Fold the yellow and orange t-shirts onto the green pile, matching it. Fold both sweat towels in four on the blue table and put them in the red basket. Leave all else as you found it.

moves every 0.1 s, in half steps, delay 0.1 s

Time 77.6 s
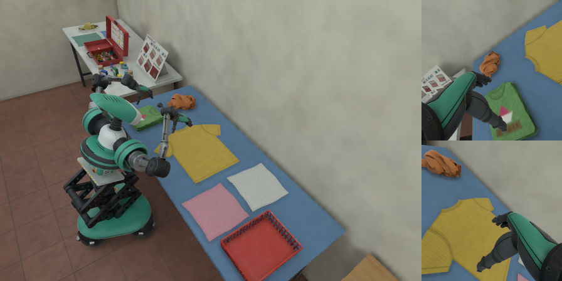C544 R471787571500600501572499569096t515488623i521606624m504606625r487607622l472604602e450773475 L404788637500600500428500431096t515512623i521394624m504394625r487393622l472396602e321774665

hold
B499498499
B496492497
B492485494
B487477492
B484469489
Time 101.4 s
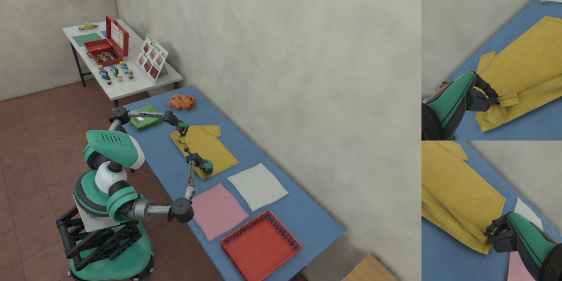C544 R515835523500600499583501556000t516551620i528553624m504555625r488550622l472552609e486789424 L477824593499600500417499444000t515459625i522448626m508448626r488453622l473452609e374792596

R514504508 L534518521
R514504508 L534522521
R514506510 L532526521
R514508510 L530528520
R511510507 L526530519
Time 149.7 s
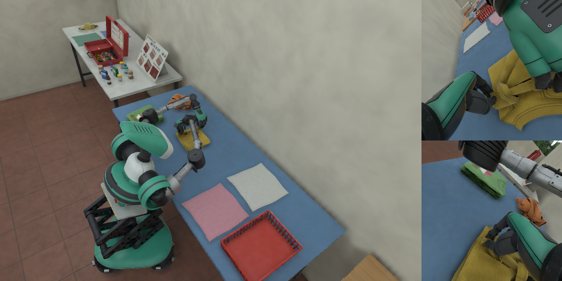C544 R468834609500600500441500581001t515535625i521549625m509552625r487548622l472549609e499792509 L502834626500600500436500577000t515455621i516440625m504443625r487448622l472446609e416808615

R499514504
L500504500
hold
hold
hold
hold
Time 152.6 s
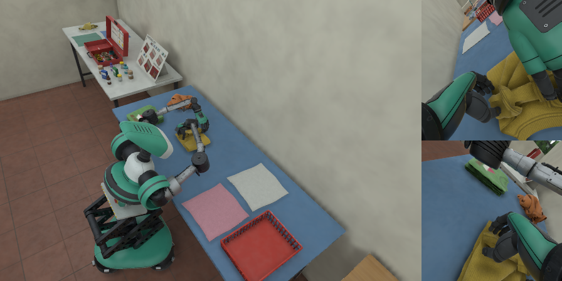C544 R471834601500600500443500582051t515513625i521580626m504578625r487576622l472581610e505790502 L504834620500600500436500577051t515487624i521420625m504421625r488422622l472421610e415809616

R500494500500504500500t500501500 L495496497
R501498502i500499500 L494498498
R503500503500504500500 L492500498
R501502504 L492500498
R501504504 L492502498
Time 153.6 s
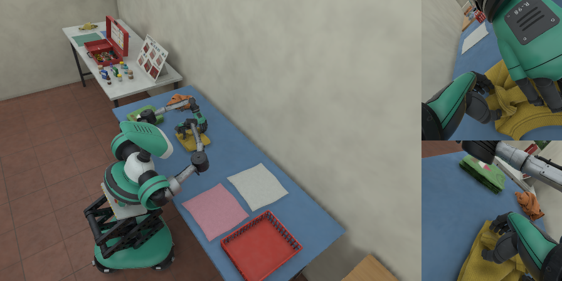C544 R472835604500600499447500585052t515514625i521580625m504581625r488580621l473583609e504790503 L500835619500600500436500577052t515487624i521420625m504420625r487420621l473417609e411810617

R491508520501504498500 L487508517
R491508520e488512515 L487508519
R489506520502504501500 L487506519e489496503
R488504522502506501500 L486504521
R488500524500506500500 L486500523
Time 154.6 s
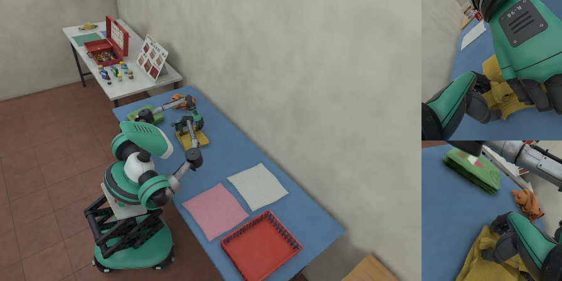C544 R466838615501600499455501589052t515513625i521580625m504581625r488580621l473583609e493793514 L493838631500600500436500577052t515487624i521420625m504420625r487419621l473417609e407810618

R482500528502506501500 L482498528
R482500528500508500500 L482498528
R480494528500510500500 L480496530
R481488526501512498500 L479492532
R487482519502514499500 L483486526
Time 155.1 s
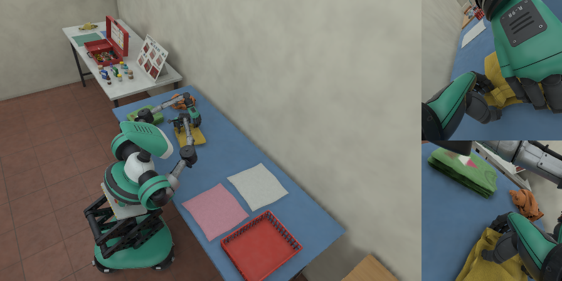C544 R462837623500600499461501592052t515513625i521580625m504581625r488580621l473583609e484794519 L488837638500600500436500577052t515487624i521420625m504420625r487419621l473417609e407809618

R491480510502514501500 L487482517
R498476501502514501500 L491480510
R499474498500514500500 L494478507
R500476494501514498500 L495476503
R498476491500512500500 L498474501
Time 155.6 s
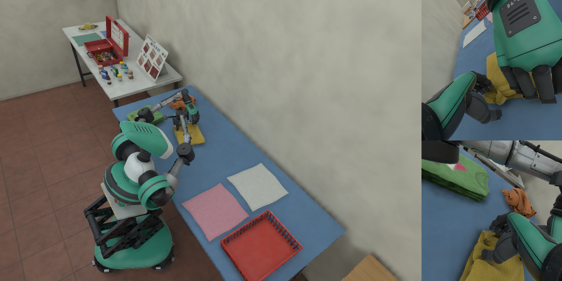C544 R460832624500600500473500596052t515513625i521580625m504581625r488580621l473583609e483790519 L485833642500600500436500577052t515487624i521420625m504420625r487419621l473417609e408807618

R501476488500510500500 L498472501
R501474488500510500500 L496470501
R502474484500512500500 L496470499e501480498
R500474484500510500500 L497470497
R499482487500506500500 L497480497
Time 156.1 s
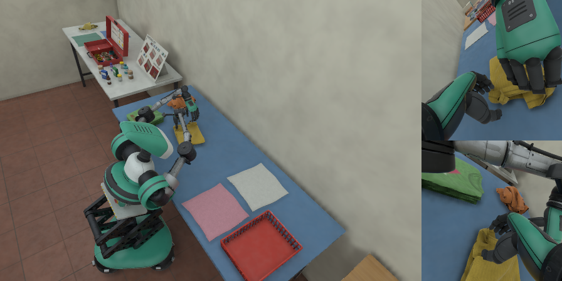C544 R460825621500600500483500599052t515513625i521580625m504581625r488581621l473583609e486784516 L485826643500600500436500577052t515487624i521420625m504420625r487419621l473417609e408803618

L499492498
hold
hold
hold
B499505497
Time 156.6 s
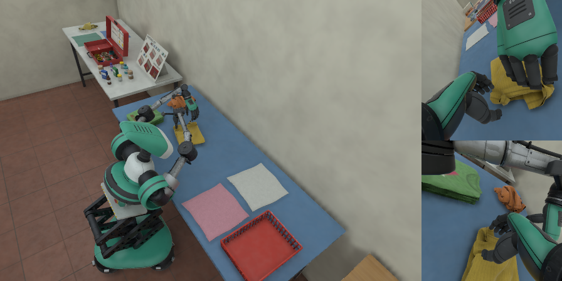C544 R460824620500600500484500599052t515513625i521580625m504581625r488581621l473583609e486783515 L484824642500600500436500577052t515487624i521420625m504420625r487419621l473417609e408802618

B498514492
B496524486
R497502503 B495533481
B493541476
B493548471
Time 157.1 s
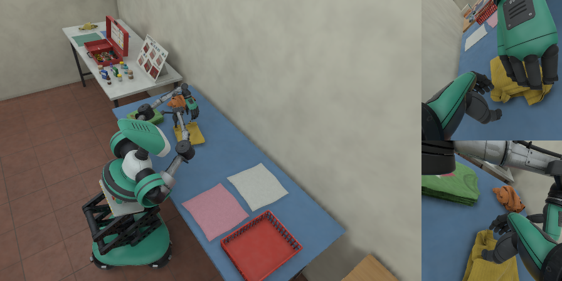C544 R459824625500600500489500599052t515513625i521580625m504581625r488581621l473583609e479783520 L484824646500600500439500579052t515487624i521420625m504420625r487419621l473417609e407802626

B492554468
B492558466
B491559465
B491558466
B492555467
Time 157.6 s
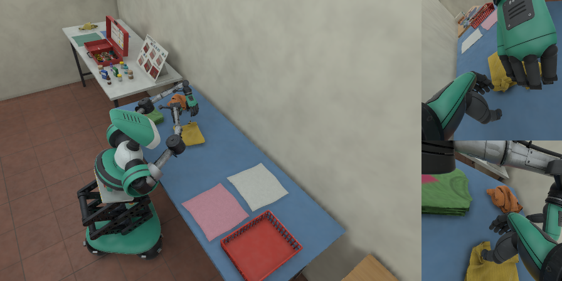C544 R456824638500600500500500600052t515513625i521580625m504581625r488581621l473583609e463783531 L483824656500600500449500586052t515487624i521420625m504420625r487419621l473417609e404803646

B492551470
B493545474
B494537478
B496528483
B497518489
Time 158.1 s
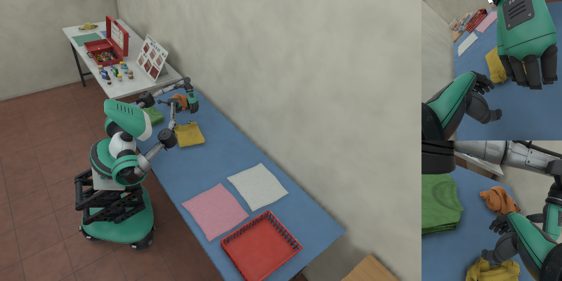C544 R455824649500600500510500600052t515513625i521580625m504581625r488581621l473583609e453783541 L484824664500600500457500590052t515487624i521420625m504420625r487419621l473417609e404802660

hold
hold
hold
hold
hold
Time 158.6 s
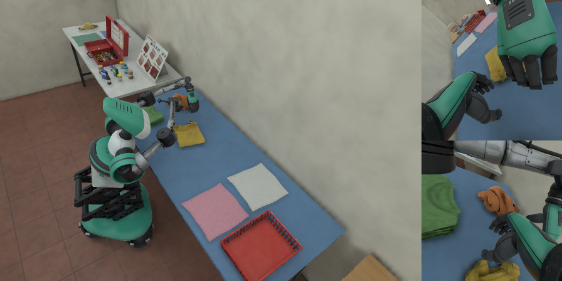C544 R455824650500600500511500599052t515513625i521580625m504581625r488581621l473583609e452783542 L484824665500600500458500591052t515487624i521420625m504420625r487419621l473417609e404802661

R500498485500508500500t500502500i500498500m500497500r500498500l500498500e512494487 L504498493t500498500i500502500m500502500r500502500l500502500
R502496469500516500500t500505499m500499500e522490473 L511496482500502500500t500494500m500501500
R506494462500522500500t500502500m500498500e524488463 L514494477t500498500m500501500
R504496462500522500500e521488466 L512494476500502500500
R503494464500522500500e519488468 L512494478500502500500
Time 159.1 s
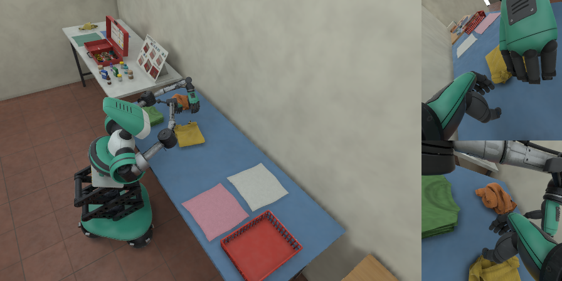C544 R456824645500600500522500597047t515516624i521578625m504579625r488579622l472581609e456781535 L486823662500600500459500591047t515483624i521421625m504421625r487421621l473419609e406802660

R503494464500522500500e516488469 L512496478500504500500
R503494464500522500500e510480472 L514496477
R504496462500522500500e508478471 L514496477500502500500
R504498462498524499500e509488473 L513496474500502500500
R508496463498524499500e512498476 L515494475500504500500
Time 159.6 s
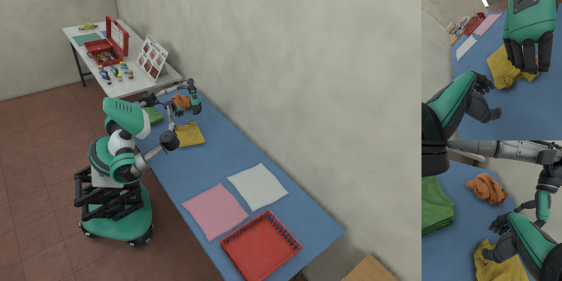C544 R457823635500600501541499591047t515516625i521578625m504578625r488579622l472581609e460777527 L490823656500600500461500592048t515484624i521421625m504421625r487421621l473419609e409801658

R507496465498526499500e511498476 L515496475
R508494463500526500500e504484478 L515496473501504498500
R508496463500528500500 L513496473
R508496463500528500500 L516496471500502500500
R510498463498528499500 L516498469500502500500
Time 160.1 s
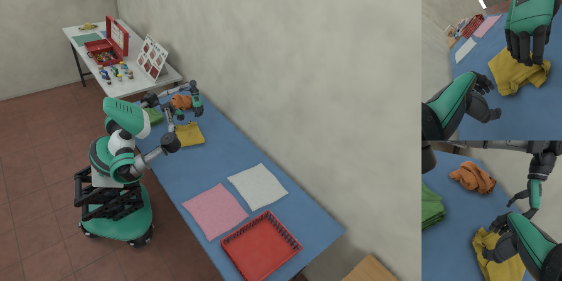C544 R459822625500600501563499577047t515516625i521578625m504578625r488579622l472581609e461774521 L494822649500600500464500593048t515484624i521421625m504421625r487421621l473419609e413801655

R511500466498528499500 L516498469500504500500
R513498468498530499500 L516498469500504500500
R514498469500530500500 L516496471500504500500
R516498471500530500500 L516498469
R518498472500530500500e491484496 L516498469500504500500
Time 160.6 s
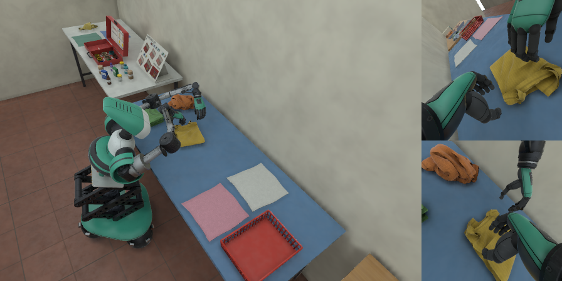C544 R462822617500600501580499560047t515516625i521578625m504578625r488579622l472581609e461770518 L498821642500600500467500594048t515484624i521421625m504421625r487421621l473419609e417800651

R519498476498532499500 L515500467500504500500
R521498477498532499500 L515498467500504500500
R520498478500530500500 L515498467501506498500
R518500478500530500500 L514498469500508500500
R520500480498530499500 L514500469500508500500
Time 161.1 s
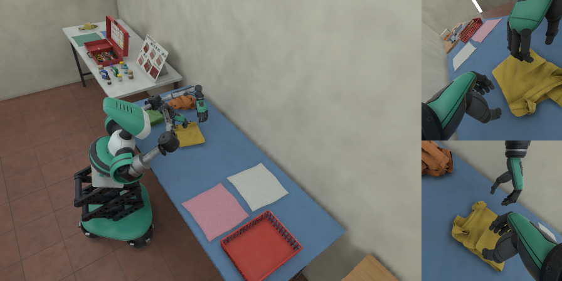C544 R468821611500600501594500534047t515516625i521578625m504578625r488579622l472581609e459768518 L502821633500600500472500596048t515484624i521421625m504421625r487421621l473419609e422800646

R519500482498530499500 L514500469498508499500
R519500484500528500500 L514502469498506499500
R517502484500528500500e492492506 L514500469500506500500
R517502484500528500500 L514500471502508499500
R516502486500526500500 L512500472501508498500
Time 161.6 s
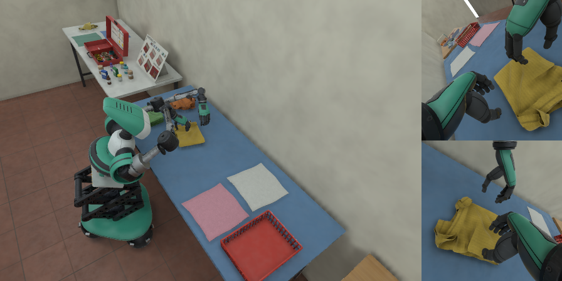C544 R472822607500600500600500509047t515516625i521578625m504578625r488579622l472581609e457767519 L506822625500600500478500598048t515484624i521421625m504421625r487421621l473419609e427798639

R516502486498526499500 L512504472500506500500
R518502488498526499500 L512504472500506500500
R517502490501524498500 L511502474500506500500
R517502490501524498500 L509500473500506500500
R517502492500522500500 L509500473500506500500
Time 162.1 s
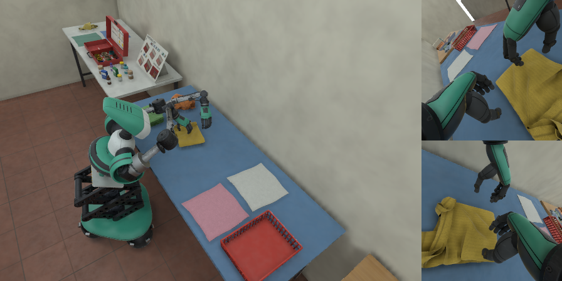C544 R476823604500600500599500489047t515516625i521578625m504578625r488579622l472581609e457767522 L509823619500600500483500599048t515484624i521421625m504421625r487421621l473419609e430797633

R516502494500522500500e509522513 L509502475500506500500
R516504494500522500500e515532514 L508502477500506500500
R516504496500522500500e515534514 L508504477
R516502496500520500500e513532514 L511502476500504500500
R513500497501518498500e511530513 L508502479501504498500
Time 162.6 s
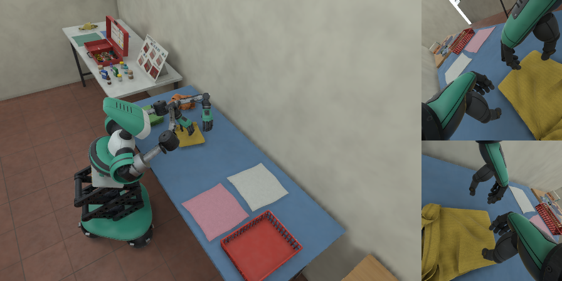C544 R481824602499600500595501469047t515516625i521578625m504578625r488579622l472581609e460774525 L511824613500600500487500599048t515484624i521421625m504421625r487421621l473419609e434796626

R509502496499512498500e506520510 L504500485501504498500
R502502499498506499500 L501500496500502500500
hold
hold
hold
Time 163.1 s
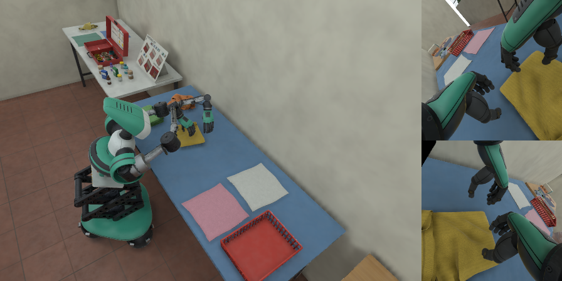C544 R482824602500600500593500462047t515516625i521578625m504578625r488579622l472581609e460777526 L512824610500600500490500599048t515484624i521421625m504421625r487421621l473419609e435795623

R500498500
hold
B499503499
B497512497
B493525494
B489537491
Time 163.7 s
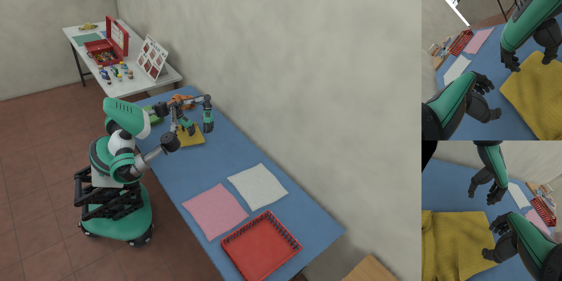C544 R482824603500600500592500462047t515516625i521578625m504578625r488579622l472581609e457777529 L511824611500600500490500600048t515484624i521421625m504421625r487421621l473419609e433795626

B487546488
B486551487
B485552487
B485550487
B487545489
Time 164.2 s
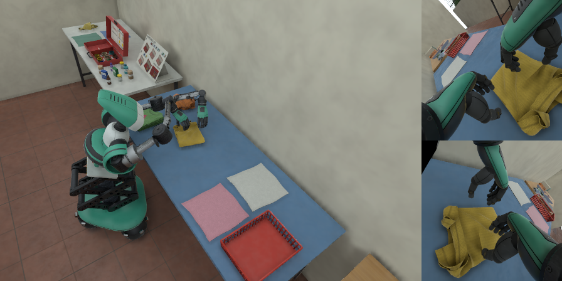C544 R470824619500600499591500458047t515516625i521578625m504578625r488579622l472581609e442777546 L500824626500600500494500600048t515484624i521421625m504421625r487421621l473419609e422795644

B490535491
B494523495
R503500495502500501500
hold
R501500496
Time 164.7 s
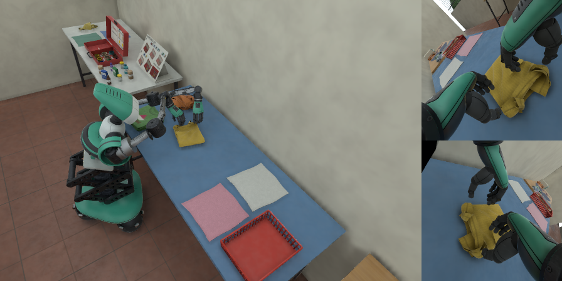C544 R464824628500600500590500456047t515516625i521578625m504578625r488579622l472581609e437777553 L494824634500600500497500600048t515484624i521421625m504421625r487421621l473419609e418795652

hold
hold
hold
hold
hold
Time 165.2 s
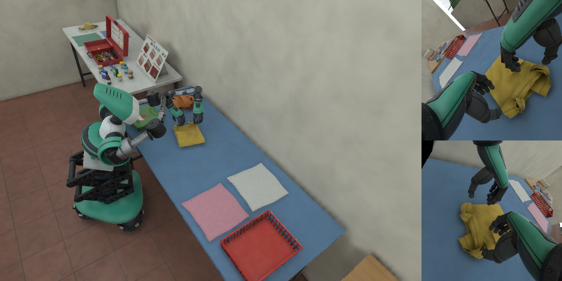C544 R464824628500600500590500456047t515516625i521578625m504578625r488579622l472581609e437777553 L494824634500600500497500600048t515484624i521421625m504421625r487421621l473419609e418795652

R498508499 L498510499
R498520499 L498520499
R498530499 L499530502
R500532500 L500530500
R501532498 L498534499
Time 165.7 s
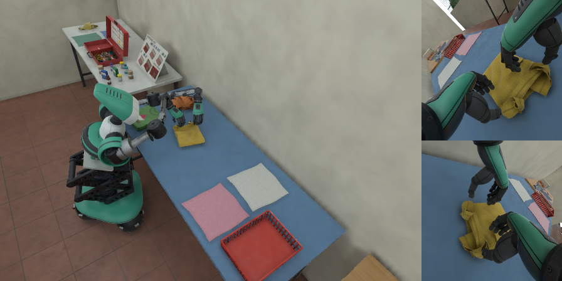C544 R464828627500600500590500456047t515516625i521578625m504578625r488579622l472581609e438779553 L494828634500600500497500600048t515484624i521421625m504421625r487421621l473419609e417800656

R498532499 L496534499
R498534499e513532499 L498534499
R498532499e513532499 L498532499e496522514
R501530498 L500532500e496516509
R498520499 L498522499
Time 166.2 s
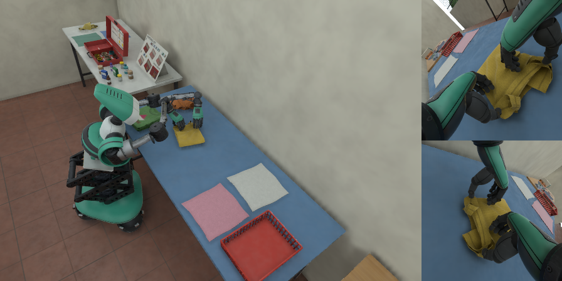C544 R464837627500600500590500456047t515516625i521578625m504578625r488579622l472581609e440785553 L494837634500600500497500600048t515484624i521421625m504421625r487421621l473419609e416805660

R496516499 L497516497
hold
hold
hold
Lt500501500
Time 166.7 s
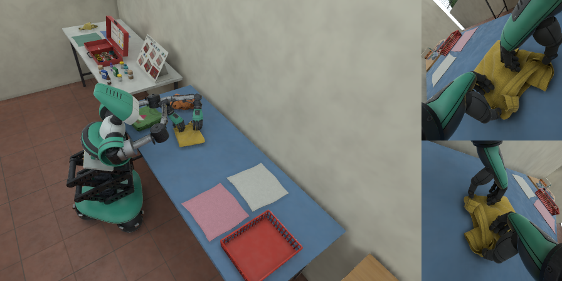C544 R464839627500600500590500456047t515516625i521578625m504578625r488579622l472581609e441786553 L494840634500600500497500600048t515485624i521421625m504421625r487421621l473419609e416807661

hold
R500502500 L500502500
R500504500 L500504500
R498506499 L500506500
R498506499 L500506500
R500508500t500499500 L500508500
R500508500 L499508502
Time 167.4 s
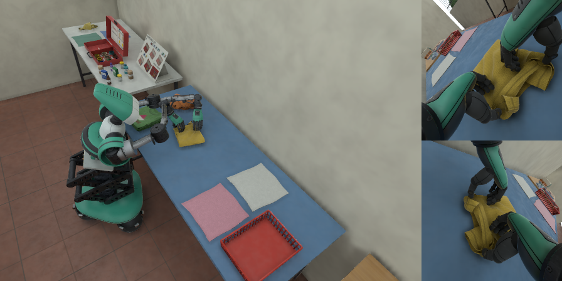C544 R464841627500600500590500456047t515516625i521578625m504578625r488579622l472581609e441787553 L494841633500600500497500600048t515485624i521421625m504421625r487421621l473419609e416807661

Rm501500500
Lt501500501m500501501
L500506500i500501500
R500506500m500500501
Lt501500500m501500500
L501508502
Ri500501501
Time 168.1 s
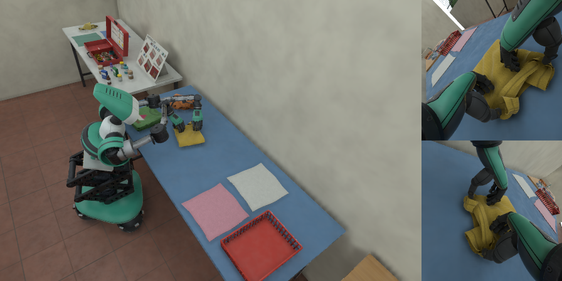C544 R464841627501600500590499456048t515516624i521578625m504578625r488579622l472581609e441787553 L494841633500600500497500600047t515484625i521422625m504422625r487421621l473419609e416808661

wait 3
Rt499501500i500497500m500498500r500498500l500497500 Lt501499500i500502500m500502500r500501500l500501500
Rt500505500i500494500m500495500r500495500l500494500 L500506500t500495500i500505500m500505500r500505500l500505500
R502506499i500493500l500494500 L501506498
R505506497t500504500i500493499m500495500r500495500l500494500 L501508496t500495500i500505500m500505500r500505500l500505500
R505506497t500504500i500492499m500495500r500495500l500494500 L502508494t500495500i500505500m500505500r500505500l500505500
R504508499t500504500m500495500r500495500l500494500 L502508494m500505500r500505500l500505500
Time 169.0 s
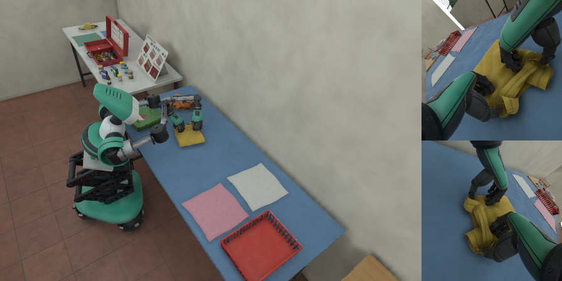C544 R464841627501600500590499456038t515519624i521572626m504573625r488573622l472573609e441787553 L494841633500600500497500600039t515481625i521427625m504427625r487427621l472425609e416808661

R504506499t500505500i500495500m500495500r500495500l500495500 L501508496t500495500i500505500m500505500r500505500l500505500
R504506499t500505500i500495500m500495500r500495500l500495500 L501508496t500494500i500505500m500505500r500505500l500505500
R505508497t500505500i500495500m500496500r500495500l500495500 L501508496i500505500m500505500r500505500l500505500
R505508497t500506500i500494500m500495500r500495500l500495500 L502508494t500496499i500505500m500505500r500505500l500505500
R504508499t500506500i500494500r500495500l500495500 L502508494t500498499i500505500m500505500r500505500l500505500
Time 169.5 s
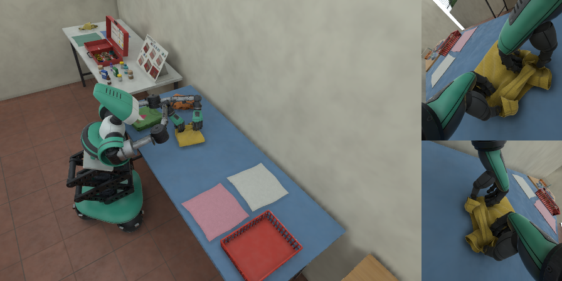C544 R466841626501600500590499456027t515524625i521565626m504566625r488564622l472564609e442787552 L494841631500600500497500600030t515479625i521433625m504434625r487435621l472433609e416808661

R504508499t500507500i500494500m500496501r500495500l500495500 L502508494i500505500m500505500r500505500l500505500
R505508497t500507499i500493499m500495500r500495500l500495500 L502508494i500506500m500505500r500505500l500505500
R505508497t500508499i500493499m500495500r500495500l501495500 L502508494t500498500i500506500m500505500r500505500l500505500
R505508497t500508500i500493500m500495500r500495500l501495500 L502508494i500506500m500506500r500505500l500506500
R504508499t500507500i500494500m500495500r500495500l500495500 Li500507500m500506500r500505500l500506500
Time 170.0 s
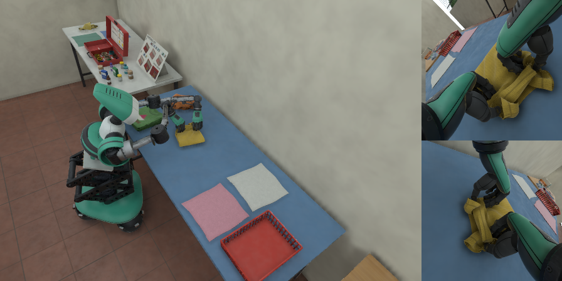C544 R467841625501600500590499456014t515530625i521558626m504560625r488557622l472556609e442787552 L494841630500600500497500600026t515481625i521440626m504440626r487443622l472442609e416808661

Rt500502499i500493499m500495500r500495500l500495500 L502510499i500507499m500506499r500505500l501506500
R502508501i500492498m500494499r500494500l500495500 Li500508499m500506499r500505500l501506500
Ri499492498m500494499r500494499 Li500508499m500506500r500505500
Ri499498499m500494499 L502508501i500507498r500505500
Rm500495500 Lm500506499
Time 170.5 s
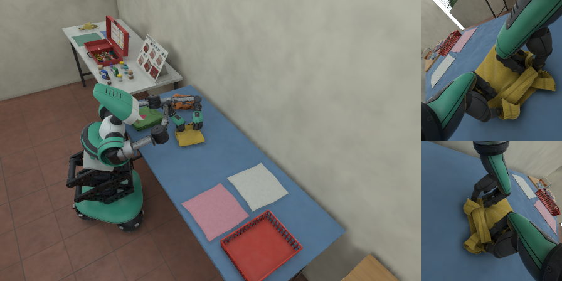C544 R467841625501600500590500456010t515528625i521551626m504554626r488549622l472549609e442787552 L494841629500600500497500600020t515483625i522449626m504447626r487451622l473450609e416808660

Rt501510498i500496498m500499499 Lt501480497i499506498m500505498
Rt502526492i499488495m500495497r500499500 Lt502465490i498512494m501509495
Rt504539483i498482491m501491495 Lt504453482i497518490m501512493
Rt506545478i497479489m501489494 Lt505457481i497519489m501511494
Li497520489
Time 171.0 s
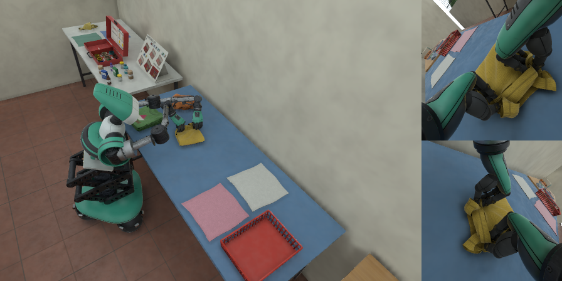C544 R467841625500600500590500456005t515531625i521549625m504553625r487549622l472549609e442787552 L494841630500600500496500600003t516472624i521454624m505454624r487453622l473451609e416808660

Ri497477488 Lm501510495
Ri497476487m501488494 Lt504460481
Lt504460481m502510495
R498498499 L501500498t504459481
R498488499 L501488498
R499478498 L501478496
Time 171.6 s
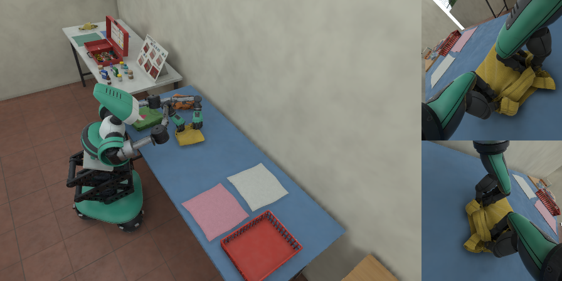C544 R467840625500600500590500456004t516533625i521550626m504553625r487549622l472549609e442787551 L494841630500600500497500600001t516469624i521452625m504454625r487453622l473451609e416808660

R499470496 L502470494
R498464493t505542478 L500464494t504460480
R498464493 L500462494
R498464493e493474494 L500462494
R498464493e487464494 L500464492
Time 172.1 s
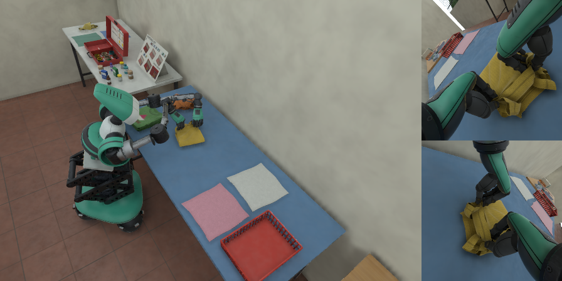C544 R467832624500600500590500456003t516533625i521551626m504553625r487548622l472549609e441783550 L494833628500600500497500600001t516469624i521452625m504454625r487453622l473451609e417803657

R498464491e487464494 L500464492
R498468491e491476494 L500468492
R498472491 L502468492
R498474491 L500472492
R500482494 L500480494
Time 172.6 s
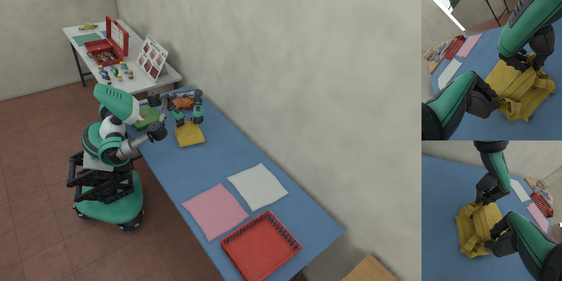C544 R466824622500600500590500456003t516533624i521551626m504553625r487548622l472549609e439776548 L495824627500600500497500600001t516469624i521452625m504454625r487453622l473451609e418797652

R499492498
hold
hold
hold
hold
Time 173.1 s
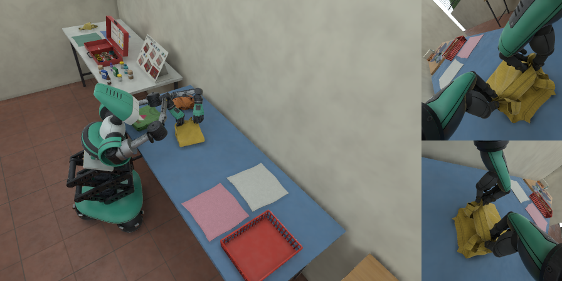C544 R466822622500600500590500456003t516533624i521551626m504553625r487548622l472549609e439776548 L495822626500600500497500600001t516469624i521452625m504454625r487453622l473451609e418796651

hold
R498500501
hold
R498500499
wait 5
R504492491 L503490490
R511484480 L508482479
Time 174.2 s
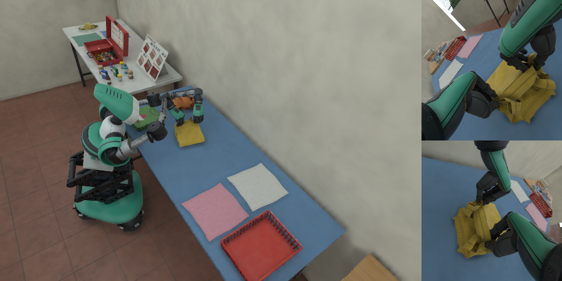C544 R466823622500600500590500456003t516533624i521551626m504553625r487548622l472549609e439776547 L495823626500600500497500600001t516469624i521452625m504454625r487453622l473451609e418796650

R515478473 L505480472e506464429
R514482471 L501488480
R508490484
R503498495499500502500
hold
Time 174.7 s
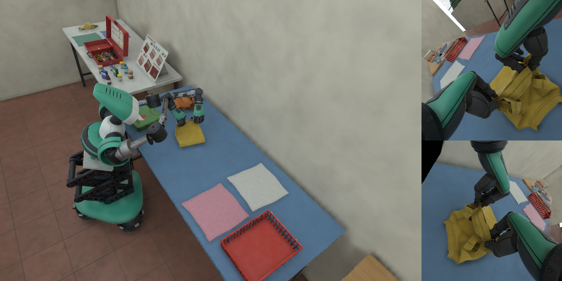C544 R469819616500600500590500456003t516533624i521551626m504553625r487548622l472549609e440775542 L496820622500600500497500600001t516469624i521452625m504454625r487453622l473451609e419791641

hold
hold
hold
hold
B501494500
